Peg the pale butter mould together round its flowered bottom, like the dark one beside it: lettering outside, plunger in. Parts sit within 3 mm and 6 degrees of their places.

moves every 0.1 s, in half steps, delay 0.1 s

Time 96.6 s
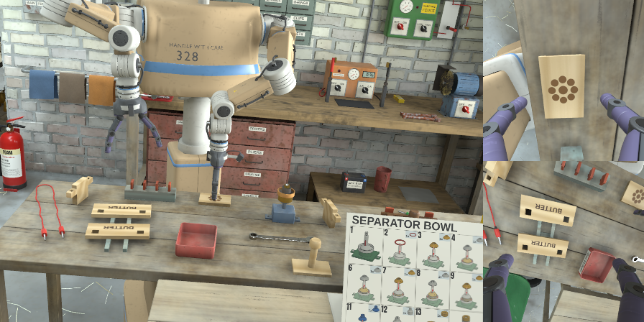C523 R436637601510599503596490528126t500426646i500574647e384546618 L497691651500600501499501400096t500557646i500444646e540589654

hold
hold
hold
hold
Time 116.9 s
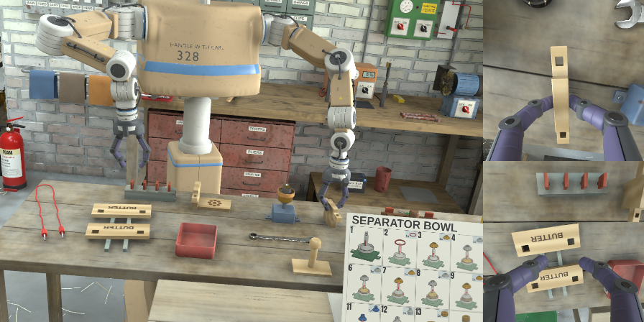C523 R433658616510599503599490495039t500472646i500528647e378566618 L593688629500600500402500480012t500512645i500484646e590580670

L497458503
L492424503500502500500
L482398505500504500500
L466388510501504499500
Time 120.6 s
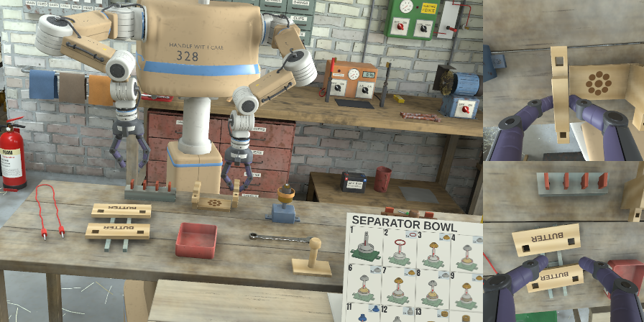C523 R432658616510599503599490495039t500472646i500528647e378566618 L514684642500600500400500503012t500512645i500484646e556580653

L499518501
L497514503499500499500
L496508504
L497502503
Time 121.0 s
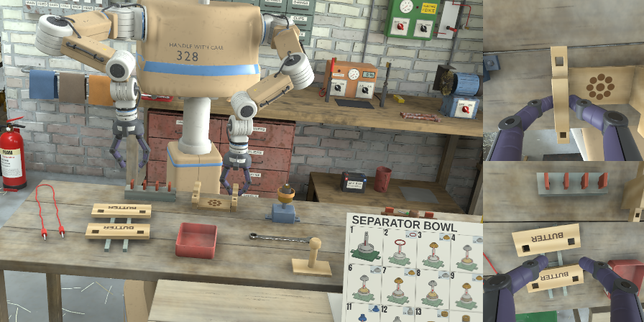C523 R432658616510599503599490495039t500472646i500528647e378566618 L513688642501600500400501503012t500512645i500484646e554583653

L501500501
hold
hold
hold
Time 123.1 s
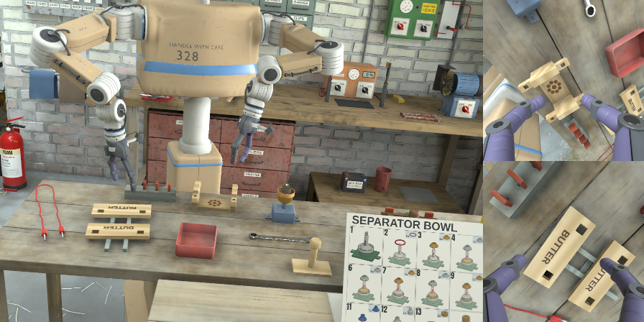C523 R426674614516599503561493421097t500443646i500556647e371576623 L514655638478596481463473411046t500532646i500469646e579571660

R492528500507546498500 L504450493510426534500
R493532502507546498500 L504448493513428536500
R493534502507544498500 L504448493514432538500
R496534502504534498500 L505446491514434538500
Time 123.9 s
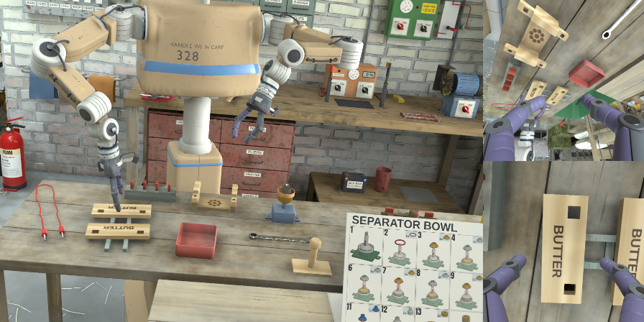C523 R424688613519598503513500401097t500443646i500556647e369585626 L515634633459584465562497422046t500532646i500469646e595569672

L500496503501498501500
Le500492497
hold
R500498503
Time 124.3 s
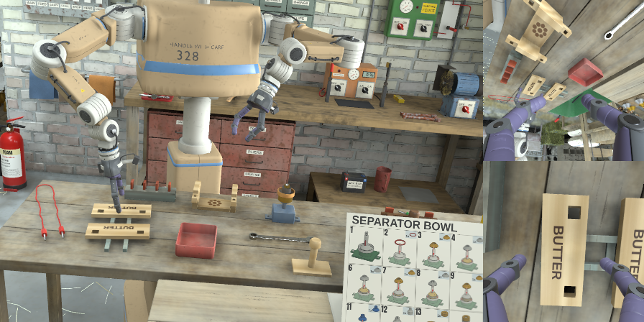C523 R424689613520598503513500401097t500443646i500556647e369586626 L515633633458583464565501424046t500532646i500469646e596568673

hold
hold
R500506503t500509500i500495500
R500516503
R500524503t500507500i500495500
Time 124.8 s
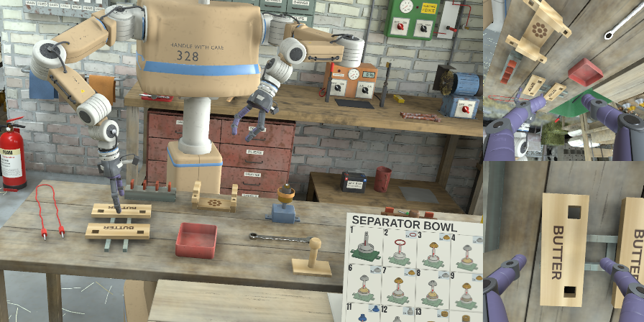C523 R424689613520598503513500401095t500444646i500556647e370586626 L515633633458583465565501424046t500532646i500469646e596568673

R500528503t500501500i500495500
R500524503t500499500i500495500
R500516503i500495500
R500506503t500502500i500495500
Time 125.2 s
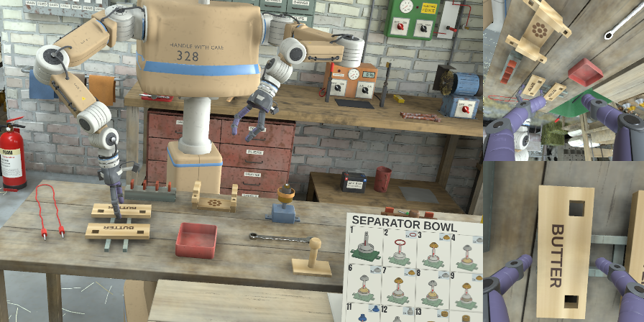C523 R424695613520598503513500401082t500450646i500549646e371590627 L515633633458583465565501424046t500532646i500469646e596568673

Rt500504500i500495500
R500498503i500495500
R500498503t500503500i500495500
Rt500502500i500495500
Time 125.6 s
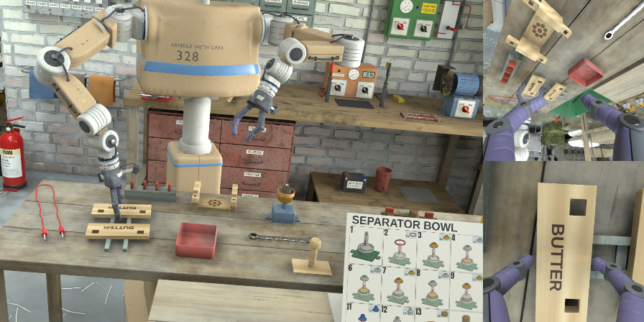C523 R424697613520598503513500401074t500453646i500544646e372590627 L515633633458583465565501424046t500532646i500469646e596568673

Rt500502500i500495500
Rt500503500i500495500
Rt500505500i500499500
Rt500504500i500494500
Rt500513499i500481497
R500494503t500520497i500468492
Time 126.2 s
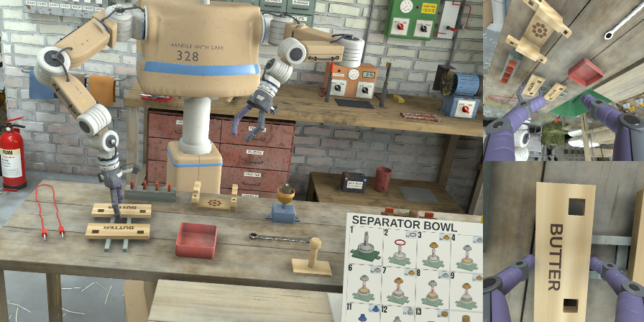C523 R424697613520598503513500401067t500457646i500540647e372590627 L515633633458583465565501424046t500532646i500469646e596568673

R500478503t500523496i500466490 L499498501
R504456501494496497500t500525495i500465490e486472498 L497502500
R520428505480482484500 L497506500
R540408510465468473500 L496508499
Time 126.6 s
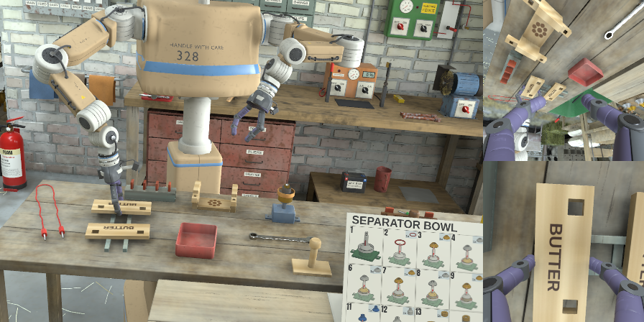C523 R424692613520598501514498401063t500457646i500538646e370588627 L514633633458583465565501424046t500532646i500469646e595568672

R563408512452460469500 L494508500
R581422512444456467500 L494510497
R594440513439458468500 L496512496
R602448513435460473500 L496512496
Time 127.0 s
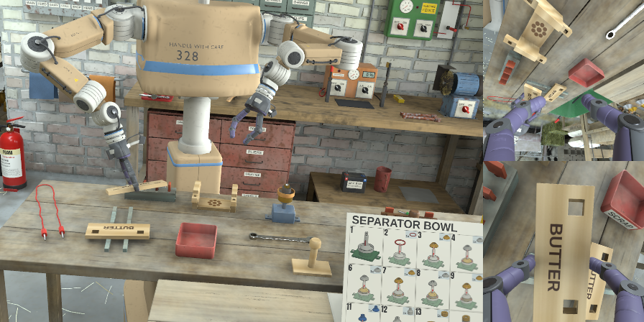C523 R437674615543588479536462415063t500458646i500538646e358583635 L513636632458584465565501424046t500532646i500469646e594570671

R608454516431464477500e523570513 L494510497
R611458516430470479500e546592512 L494510497
R612464514426474483500e567612521 L496508499
R615466514422480485500e589620531 L496508499
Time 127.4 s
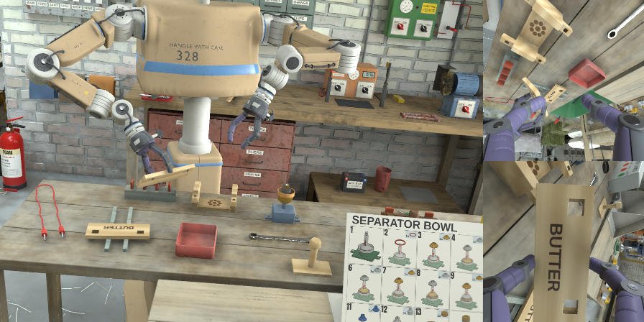C523 R463663617568558455544419461063t500458646i500538646e366603639 L512639630458584465565501424046t500532646i500469646e592573670

R614466515425486487500e603610536 L497506500
R615464517427490490500e610594537 L497506500
R603466516439496492500e605572531 L496506499
R581470512453498495500 L496504499
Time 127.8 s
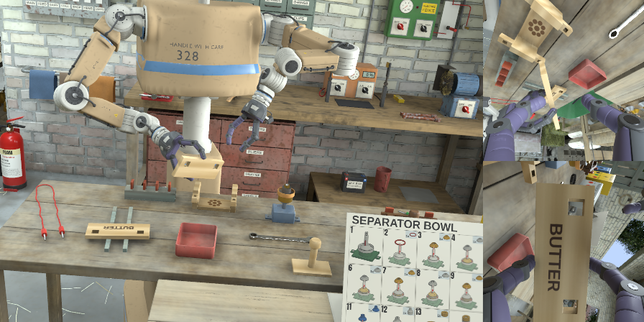C523 R484656619576528441540408507063t500458646i500538646e382619645 L511641630458584465565501424046t500532646i500469646e592574670

R554476509469500496500 L497502500
R531484507483500498500 L497500500
R512492505493500499500
R503496503
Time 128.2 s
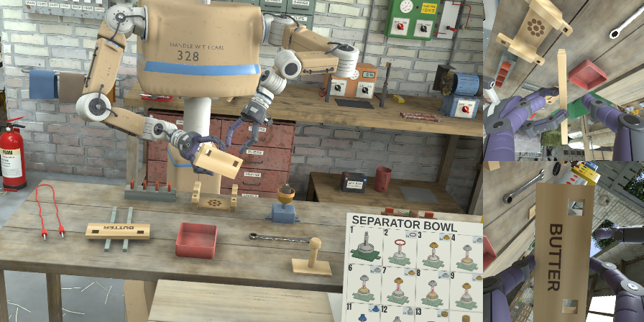C523 R497651620577511437537412530063t500458646i500538646e395626649 L511642629458583465565501424046t500532646i500469646e591575669

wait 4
L497498503
hold
hold
hold
L494506497t500495500i500504500
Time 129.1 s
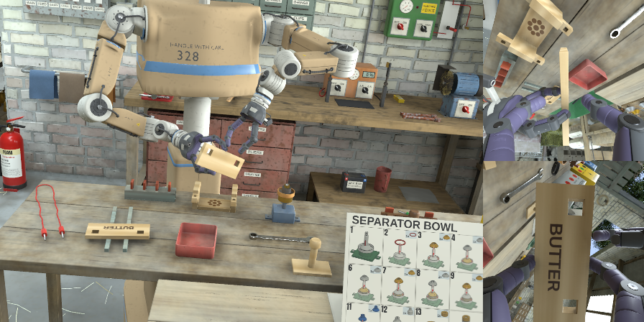C523 R498651620577510437537412530063t500458646i500538646e396626649 L510642629458583465565501424046t500532646i500469646e591575669

L488518492499502499500
L483532487t500495500i500504500
L480538484t500495500i500504500
L480540484t500495500i500504500
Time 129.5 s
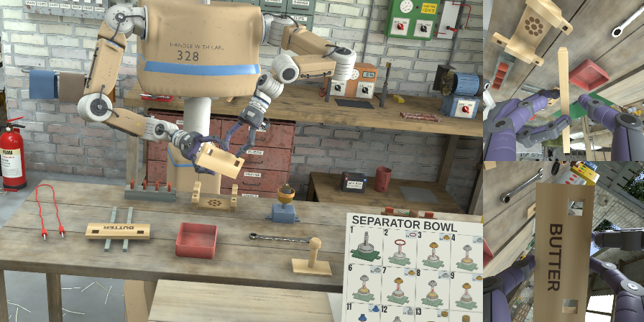C523 R498651620577510437537412530063t500458646i500538646e396626649 L508646627458584465564500424038t500527646i500472646e589578668

L481538485t500495500i500504500
L484528488t500495500i500504500
L490518493499500499500t500495500i500504500
L494508497t500495500i500504500
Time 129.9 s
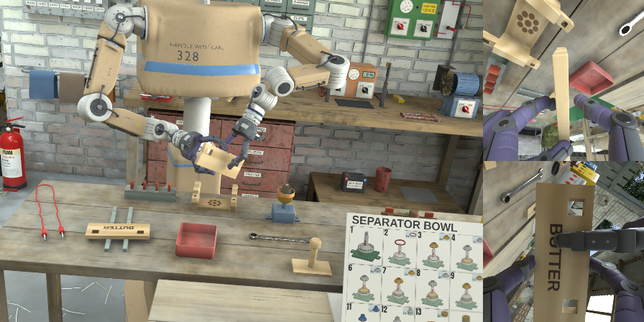C523 R498651620577510437537412530063t500458646i500538646e396626649 L504654624458584465564500423027t500521646i500477646e584584666

L499500501500500500500t500495500i500504500
Lt500495500i500504500
Lt500495500i500504500
Lt500495500i500501500
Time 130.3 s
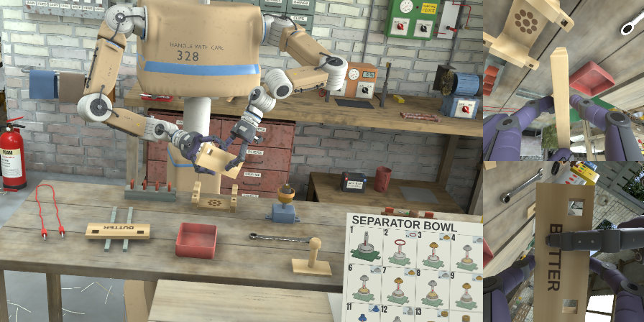C523 R498651620577510437537412530063t500458646i500538646e396626649 L504656623458584465564500423017t500515646i500481646e583585666

Lt500495500i500498500
Lt500497499i500503499
Lt500488494i500520492
Lt500477486i500536481
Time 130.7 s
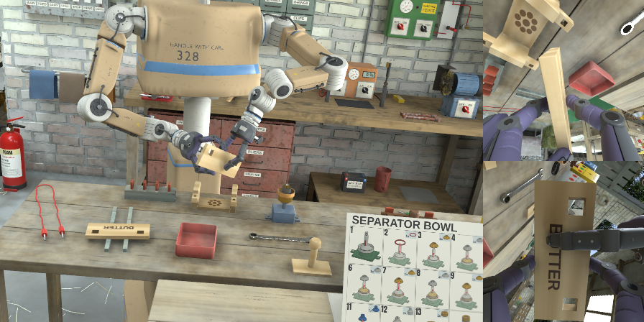C523 R498651620577510437537412530063t500458646i500538646e396626649 L504656623458584465564500423010t500510646i500483646e583585666

Lt500469478i500544469
Lt500470479i500542470
Lt500469479i500543470
R499498501t500519497i500473494 Lt500470480
R497498503t500506499i500491499
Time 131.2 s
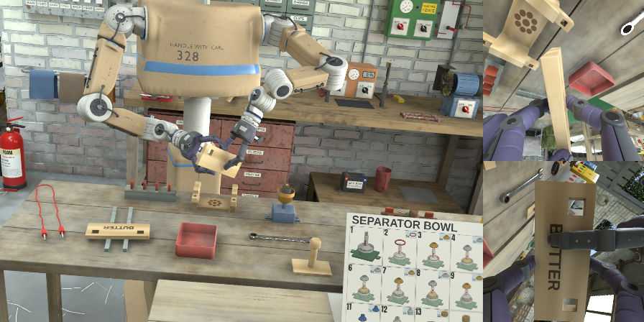C523 R498651620577510437537412530063t500458646i500538646e396626649 L504656623458584465564500423005t500508644i500486645e583585666

Rt500499500i500501500
R497498503t500497500i500503500
R495498506t500495500i500504500
R485496513t500483500i500518500
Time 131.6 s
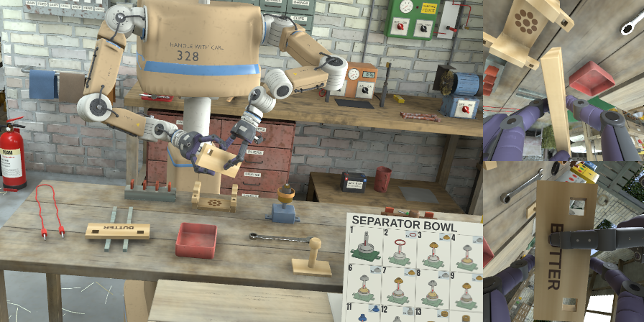C523 R497651621577510437537412530069t500455646i500541646e396626649 L504656623458584465564500423005t500508644i500486645e583585666

R471494522503500500500t500486500i500518500 L499498504
R446492529517500502500t500492500i500513500 L498500514503506497500
R419492526534502504500e423466489 L497506527504512493500
R406498492554504506500e408434461 L495520550505524486500
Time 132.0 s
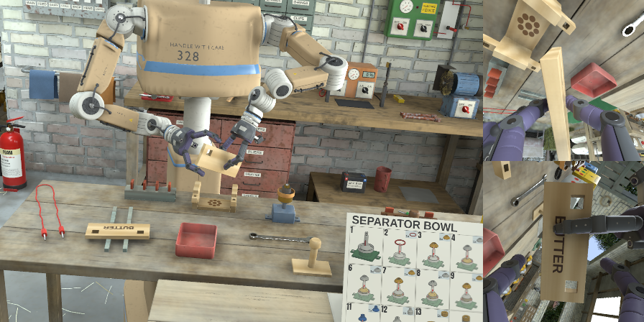C523 R486650626576520438539410518099t500442646i500557647e385623650 L504657626459585468561500421005t500508644i500486645e583584665

R408506455567508507500e403400434 L496534572508534480500
R414510437568512509500e412376430 L497538579508536477500
R421514432564516510500e427362435 L499536578508536477500
R422520431561520513500 L500536579509536478500
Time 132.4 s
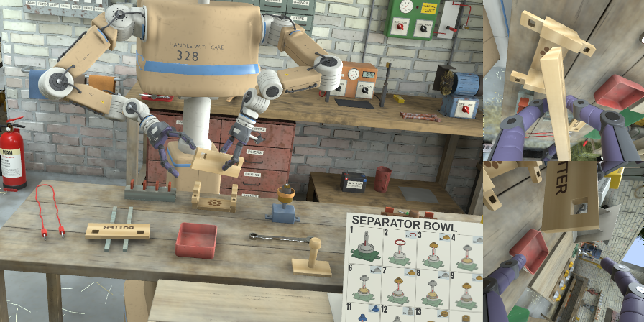C523 R469653616571548448543413477098t500442646i500557647e370607640 L503664640465592480542496409005t500508644i500486645e579585663

R419524428561524516500 L502540583509540478500
R414530423562528522500 L502546583509544476500
R412536421562532525500 L503554579510546471500
R412544421562536527500 L505564559508536474500
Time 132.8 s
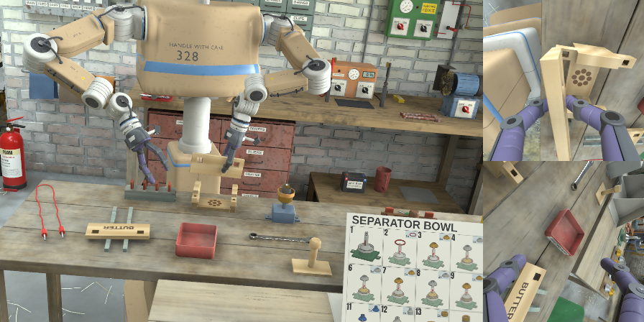C523 R452660601556575464543437436098t500442646i500557647e362583631 L503674657478598496511498401005t500508644i500486645e571587660

R418550427558538529500e555470453 L504570528504520481500e448532498
R424558435554542531500e576488448 L505568510500510489500e465532506
R431570445551542533500 L504554501
R450574462541538532500 L503538503
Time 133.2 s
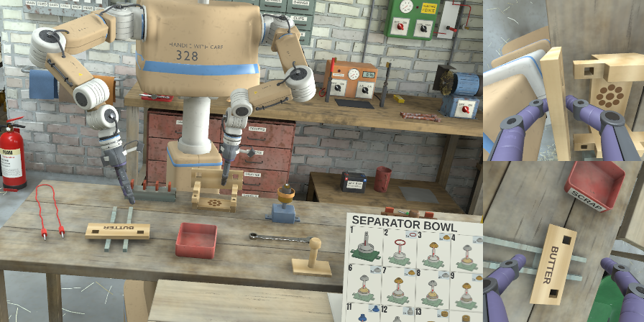C523 R432676585528596491526483405098t500442646i500557647e376577620 L504691663491600501496500400005t500508644i500486645e558596660

R471570481528530526500 L501526501
R487556493516518518500 L500518503
R496534502506508508500 L500508503
R500514503 L500502503
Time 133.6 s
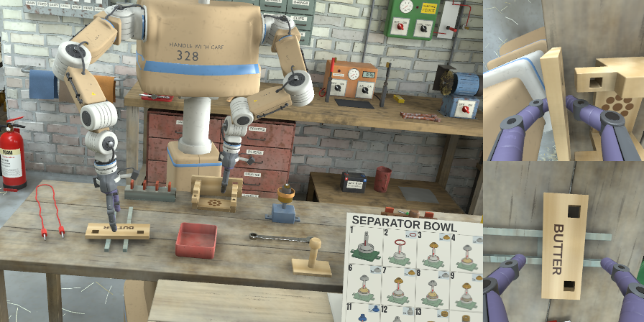C523 R427688582515599502513500401098t500442646i500557647e391584616 L504695662491600500497500400005t500508644i500486645e558599661

hold
hold
hold
hold
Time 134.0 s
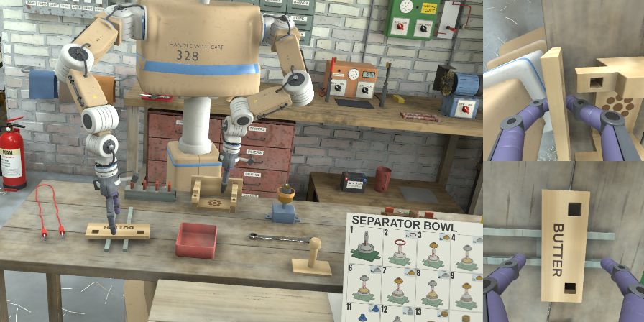C523 R427689582515599502512500401098t500442646i500557647e391585616 L504695662491600500497500400005t500508644i500486645e558599661

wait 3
L501500501500502500500
L501500499500506500500
L501500490500506500500
L501500482500504500500
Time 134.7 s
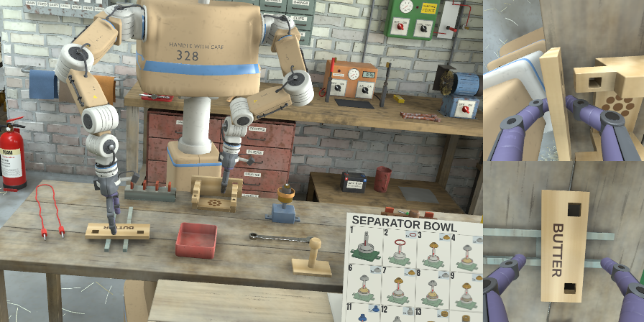C523 R427689582515599501512500401098t500442646i500557647e391585616 L504695662491600501495500400005t500508644i500486645e558599661

L502498477
L502498474
L499500475
L500500476
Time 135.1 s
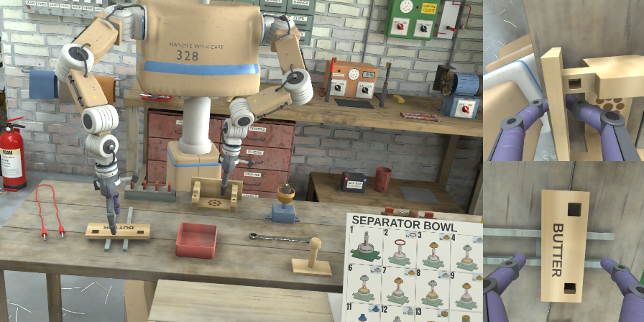C523 R427689582515599501512500401098t500442646i500557647e391585616 L504695658491600501493501400005t500508644i500486645e557597660

L501498479
L501498482
L501500490
L501500496
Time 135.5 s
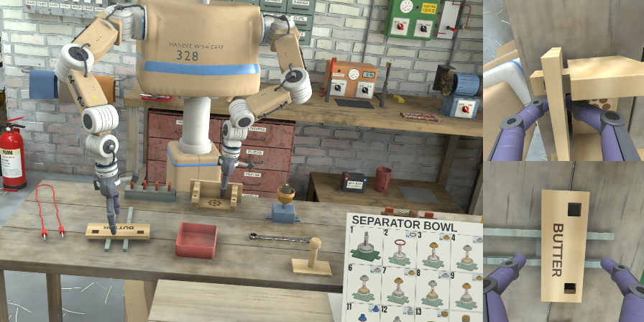C523 R427689582515599501512500401098t500442646i500557647e391585616 L504695653491600501493501400005t500508644i500486645e555596659

L501498499
hold
hold
hold
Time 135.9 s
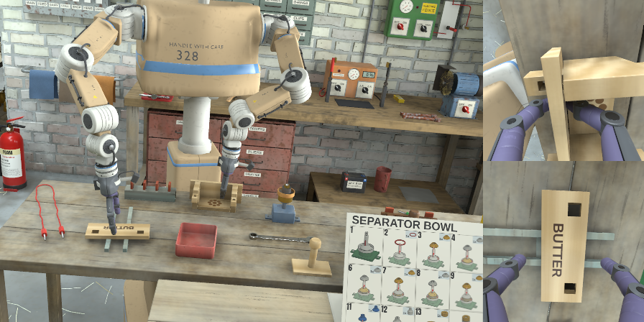C523 R427689582515599501512500401098t500442646i500557647e391585616 L504695652491600501493501400005t500508644i500486645e555596659

Lt500484492i500525488
L501496501t500499500i500501500
Lt500502500i500498500
L500492503t500504500i500496500
L502480504t500514500i500490500
L502462504500502500500t500524500i500481501
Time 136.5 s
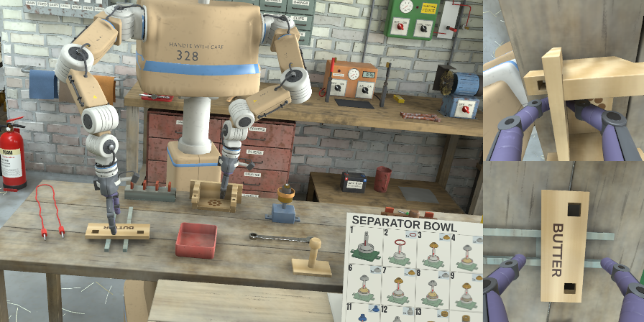C523 R427689582515599501512500401098t500442646i500557647e391585616 L504695652491600501493500400011t500511645i500483645e555596659

L501428501500506503500t500518501i500487501
R503496503 L501396499500514506500i500493501
L502388486498536517500
L503390470495560528500
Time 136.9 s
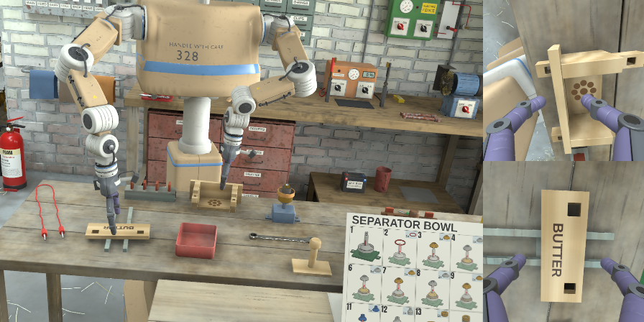C523 R427689582515599501512500401098t500442646i500557647e391585616 L504678651487599501484499401046t500532646i500469646e563584656

R502496504 L501402457491572536500
L498412449487574537500e557438512
L498418443482574540500
R502496504 L496424442476572541500
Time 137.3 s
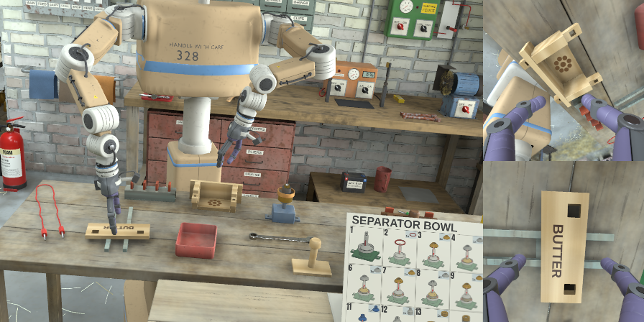C523 R428689582515599501512500401098t500442646i500557647e391585616 L503660643467594505444485418046t500532646i500469647e573573657

L496424439470568541500
L498424438468564541500
L498430443469556537500
L498442455474542531500
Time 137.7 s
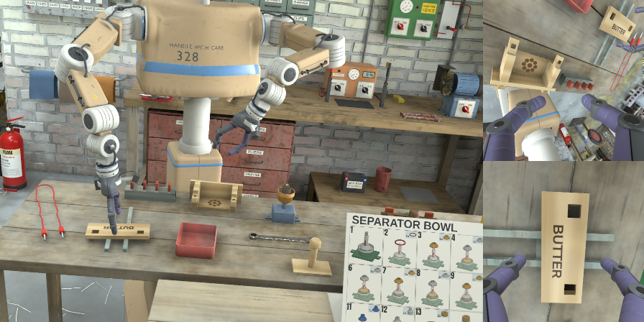C523 R428688582515599501512500401098t500442646i500557647e391585616 L502643629444583510422452461046t500532646i500469647e579565659

L497458470481526521500
L498474487490514510500
L499488499496506504500
hold
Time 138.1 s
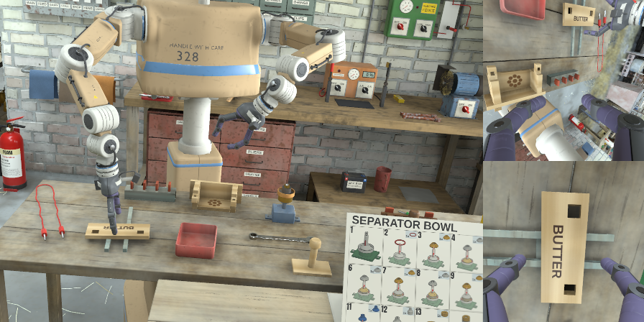C523 R428689582515599501512500401098t500442646i500557647e391585616 L501634621435575513424436486046t500532646i500469647e578562659

hold
L503498503
R502498504t500507500i500496500
R502506504
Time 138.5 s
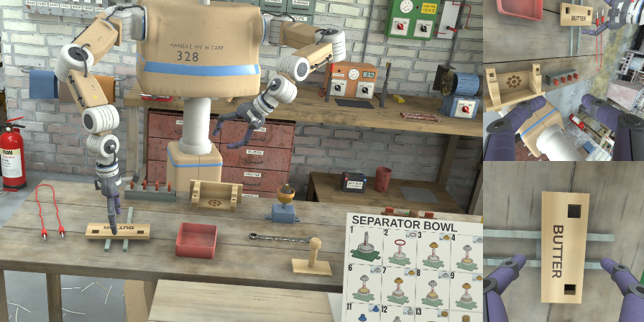C523 R428689582515599501512500401098t500442646i500557647e391585616 L501633621434574513425435487046t500532646i500469647e578562659

R500516503i500495500
R499526504t500501500i500495500
R499528504i500495500
R502524504t500501500i500495500
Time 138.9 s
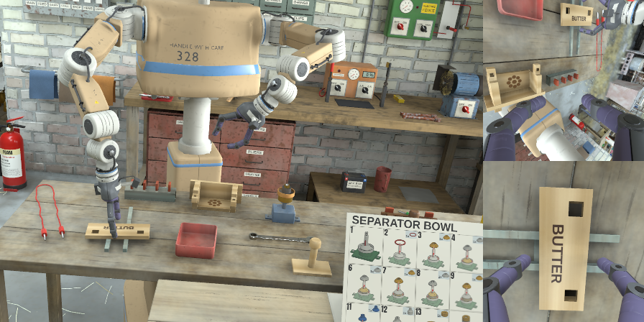C523 R427693582515599502512500401086t500449646i500552647e393588617 L501634621434574513425436487046t500532646i500469647e578562659

R502516504499500501500t500502500i500495500
Rt500503500i500495500
Rt500503500i500495500
R500496503500500500500t500503500i500495500
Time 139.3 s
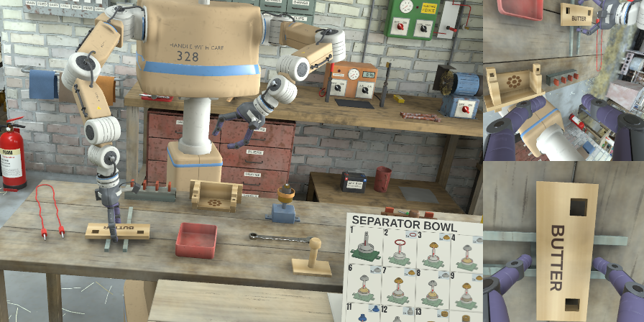C523 R428697582514599501513500401079t500451646i500546647e395591617 L501634621434574513425436487046t500532646i500469647e578562659

Rt500503500i500495500
Rt500503500i500495500
Rt500503500i500495500
Rt500501500i500497500
